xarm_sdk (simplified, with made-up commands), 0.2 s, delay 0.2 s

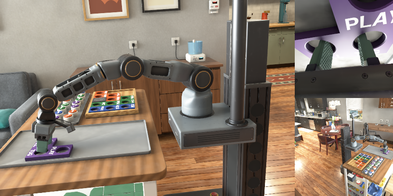R 712 165 823, 23 0 -97, 2 100 0, 47. Base. Camera 367 1187 1291, -7 -95 -29, -99 9 -7
arm.set_servo_cartesian([712.1, 164.8, 823.0, 180.0, 13.4, 178.9])
arm.set_gripper_position(422)
base.move(0.0, 0.0, 0.0)

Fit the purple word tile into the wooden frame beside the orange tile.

arm.set_servo_cartesian([712.0, 164.9, 822.0, 180.0, 13.3, 178.9])
arm.set_gripper_position(306)
